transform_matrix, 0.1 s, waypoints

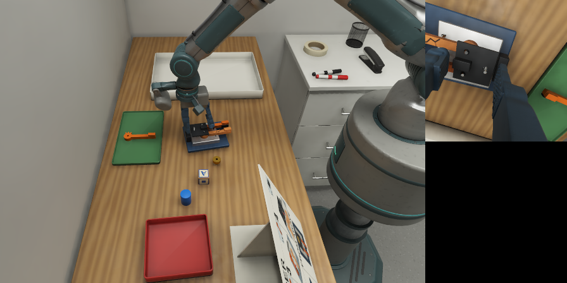R 628 175 59, 0 0 -100, 80 60 0, 63. Base. Camera 282 788 736, 27 -63 -73, -91 -42 3
matrix: -0.603 0.798 -0.004 0.628 0.798 0.603 -0.002 0.175 0.001 -0.004 -1.000 0.059; gripper: 0.063
base: 0.000 0.000 0.000

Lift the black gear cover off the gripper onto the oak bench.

matrix: -0.603 0.798 -0.003 0.627 0.798 0.603 -0.002 0.174 0.000 -0.004 -1.000 0.056
base: 0.000 0.000 -0.001
